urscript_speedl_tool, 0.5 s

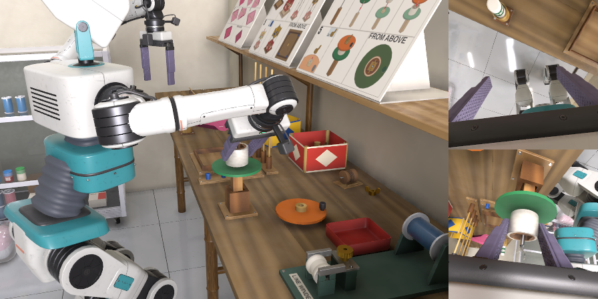R 25 353 953, -29 69 66, -91 0 -40, 56. L -240 266 1488, 0 100 0, 71 0 -70, 128. Base. Camera 514, -1 34 94, 100 2 0

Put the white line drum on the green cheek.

speedl(in_tool([0.007, 0.000, 0.007, 0.00, 0.00, 0.00]), a=5) # right
rq_move(115) # right
speedl(in_tool([0.000, 0.000, 0.000, 0.00, 0.00, 0.00]), a=5) # left
rq_move(0) # left
set_base([0.000, 0.000, 0.000])
